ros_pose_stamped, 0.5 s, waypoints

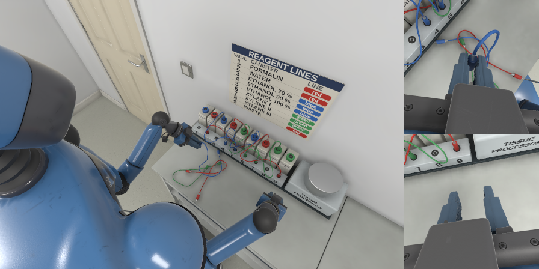R 467 -330 206, 67 0 -74, 0 -100 0, 34. L 469 81 233, 33 -56 -76, -87 -49 -2, 12. Base. Camera 106 -301 1065, 41 39 -82, 62 -78 -6
right_pose: {position: {x: 0.4667, y: -0.3298, z: 0.2055}, orientation: {x: 0.933, y: 0.000, z: 0.359, w: 0.001}}
right_gripper: {position: 0.0343}
left_pose: {position: {x: 0.4692, y: 0.0806, z: 0.2328}, orientation: {x: 0.808, y: -0.477, z: 0.303, w: 0.167}}
left_gripper: {position: 0.0122}
base: {forward: 0.0000, left: 0.0000, turn_left: 0.000}

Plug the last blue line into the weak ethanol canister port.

right_pose: {position: {x: 0.4670, y: -0.3291, z: 0.2048}, orientation: {x: 0.933, y: -0.001, z: 0.359, w: 0.001}}
left_pose: {position: {x: 0.4816, y: 0.0649, z: 0.3728}, orientation: {x: 0.738, y: -0.432, z: 0.452, w: 0.257}}
left_gripper: {position: 0.0001}
base: {forward: 0.0001, left: 0.0000, turn_left: 0.000}
